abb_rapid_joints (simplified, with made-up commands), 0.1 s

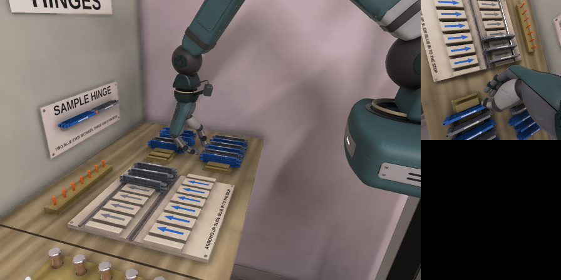R joints -1 42 104 33 -39, 509 0 74, -45 -39 -80, 61 52 -60, 14, tips 15 32 125, 24 61 125, 6 61 125. Torso joints 635. Base. Camera 215 647 414, 34 -85 -41, -92 -39 4
MoveAbsJ [-1.2,42.0,104.2,33.4,-39.4], v10, fine, tool0;
g_MoveTo 13.8;
Set_thumb [15.1,32.3,124.7];
Set_index [23.5,61.1,125.5];
Set_middle [6.0,61.3,125.2];
Set_torso [634.7];
Set_base [0.0,0.0,0.0];

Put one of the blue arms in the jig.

MoveAbsJ [-1.0,40.3,107.9,31.9,-59.1], v150, fine, tool0;
g_MoveTo 13.7;
Set_thumb [15.1,32.6,124.9];
Set_index [23.6,61.1,125.5];
Set_middle [6.0,61.2,125.2];
Set_base [0.1,0.0,0.0];
